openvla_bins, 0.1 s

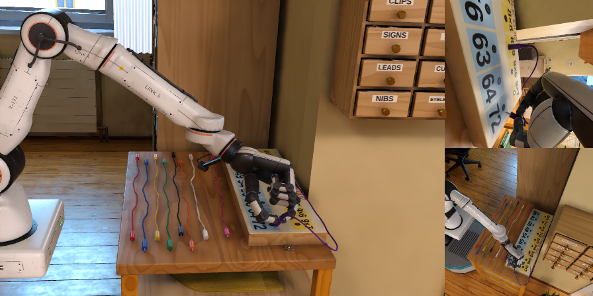R 138 177 1257, 25 90 -37, 92 -10 38, 0, tips 24 53 154, 26 79 157, 9 64 88, -14 61 79, -31 59 72. Base. Camera 1438, 5 -94 -35

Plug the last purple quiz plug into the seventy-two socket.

128 127 127 128 128 128 0 128 128 128 128 128 128 128 128 128 128 128 128 128 128 128 128 128 128
